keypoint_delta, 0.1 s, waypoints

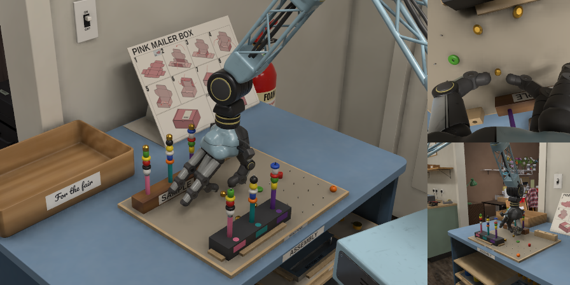R 32 881 1353, -5 100 -4, -85 -6 -53, 28, tips 0 -27 157, 30 125 157, 0 24 160, -30 125 157. Camera 919, 1 49 87, 100 -1 0

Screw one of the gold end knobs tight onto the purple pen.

R500500500504500502496499498t500500500i500499500m500500500r500500500
